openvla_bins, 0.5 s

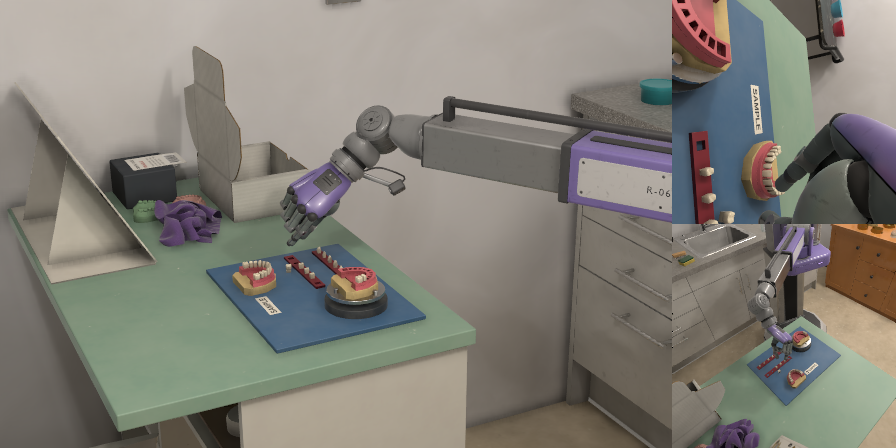R -64 21 1927, -44 67 60, -55 32 -77, 5, tips 15 30 122, 15 65 123, 6 36 87, -9 31 78, -19 32 71. Base. Camera 812, -2 -93 -37

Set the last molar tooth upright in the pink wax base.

117 135 146 127 68 107 14 128 128 128 128 128 128 128 128 128 128 128 128 128 128 128 128 128 128
